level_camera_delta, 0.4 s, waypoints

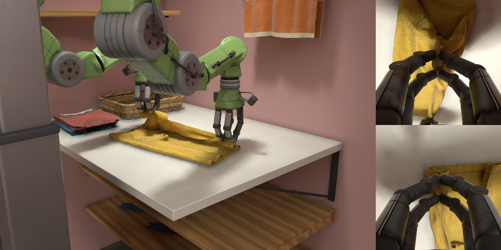R 121 349 1106, 0 100 0, -61 0 -79, 0, tips 18 -4 148, 18 9 146, -18 9 147, -18 -6 147. L -134 293 1246, 0 100 1, 39 -1 92, 0, tips 17 7 147, 18 -9 147, -18 -8 147, -18 7 147. Base. Camera 1193, 0 27 96, 100 1 0

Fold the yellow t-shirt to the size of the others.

R493507491500500500500t501527482i500464478m500464476r500537475 L484526480500483500499t501472483i500536477m500535477r500463475
